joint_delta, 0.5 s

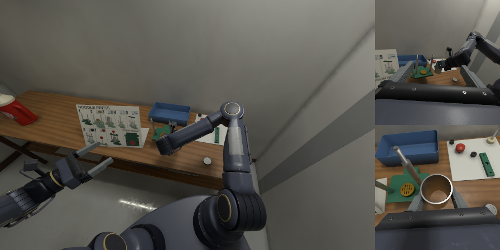R joints 16 67 59 116 61 -99 123, 499 -105 178, 63 -35 -69, -49 -87 0, 57. L joints 31 5 -9 128 71 81 43, 374 205 372, 51 -86 -7, -85 -51 12, 110. Torso joints 536. Base. Camera 48 -24 788, 64 -21 -74, -31 -95 0

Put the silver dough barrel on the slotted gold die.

R359554476355512515457490 L500501500500500500499500
